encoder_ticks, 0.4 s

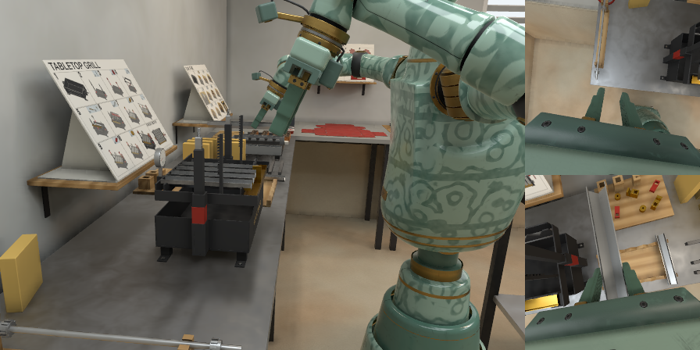R joints 115 73 -111 113 -128 74 24, 523 -380 266, 50 -1 -87, -1 -100 1, 36. L joints 77 90 -42 122 132 -118 -115, 397 431 389, 39 2 -92, -10 -99 -7, 28. Torso joints 342. Base. Camera 365 1053 484, 9 -96 -27, -99 -10 3
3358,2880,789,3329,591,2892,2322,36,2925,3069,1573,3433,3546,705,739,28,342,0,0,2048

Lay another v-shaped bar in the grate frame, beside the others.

3464,2781,813,3377,613,3028,2384,0,2926,3070,1575,3432,3549,703,740,28,341,0,0,2048
